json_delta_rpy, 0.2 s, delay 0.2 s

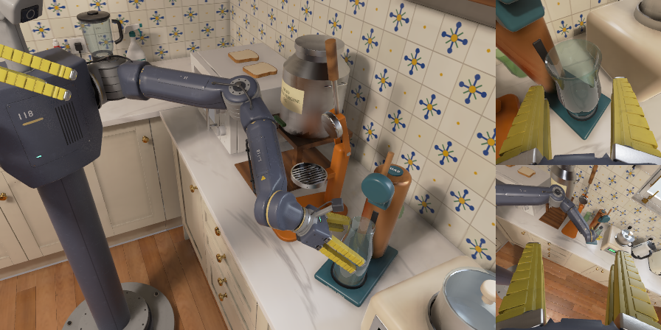R 495 -105 605, 25 80 -55, 96 -15 22, 110. L 875 320 136, 64 56 -53, 66 -75 0, 104. Camera 1059 -328 849, -51 62 -60, 77 64 2

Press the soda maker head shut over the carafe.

{"left": {"position": {"x": -10.9, "y": -11.4, "z": 41.0}, "rotation": {"roll": -0.1, "pitch": -0.1, "yaw": 1.4}, "grip": 0.58}}
